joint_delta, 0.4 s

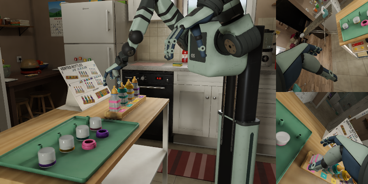R joints 142 -4 15 122 37 2 51, 478 -223 203, -1 0 -100, 72 -69 -1, 73, tips 12 -4 104, 20 82 105, 5 82 105, -8 34 55. L joints 153 -8 -77 119 -69 -18 -22, 386 409 394, 0 0 -100, -100 0 0, 81, tips 13 10 103, 18 -89 104, 3 -90 105, -11 -90 102. Torso joints 792. Base. Camera 667 977 442, -25 -94 -23, -96 26 -1

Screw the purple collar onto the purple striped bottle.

R437575460477267681031499t500500500i500501500m500500500r500500500 B500500500
